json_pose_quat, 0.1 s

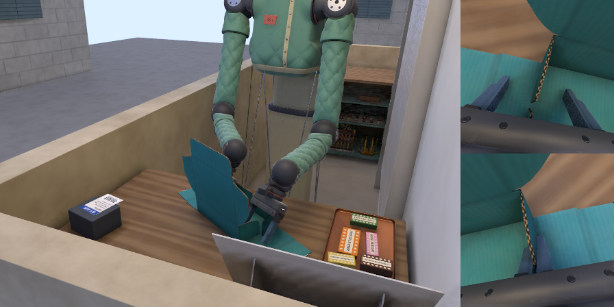R 812 59 19, 49 -21 -85, -39 -92 0, 2. L 898 285 28, 52 -22 -83, -38 -92 0, 90. Base. Camera 1795 709 709, -80 -46 -39, -51 86 2
{"right": {"position": [0.812, 0.059, 0.019], "rotation": [0.055, 0.942, -0.189, 0.272], "gripper": 0.002}, "left": {"position": [0.898, 0.285, 0.028], "rotation": [0.058, 0.937, -0.185, 0.289], "gripper": 0.090}, "base": [0.000, 0.000, 0.000]}

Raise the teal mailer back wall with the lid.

{"right": {"position": [0.809, 0.059, 0.011], "rotation": [0.056, 0.942, -0.192, 0.271], "gripper": 0.000}, "left": {"position": [0.896, 0.285, 0.032], "rotation": [0.060, 0.935, -0.189, 0.294], "gripper": 0.050}}
